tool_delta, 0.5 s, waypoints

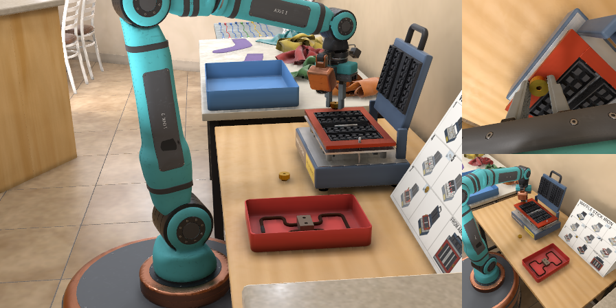R 279 499 1713, 0 100 0, 81 0 -58, 27. Camera 639, -1 35 94, 100 3 0

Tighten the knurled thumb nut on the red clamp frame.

R499500500500500500513
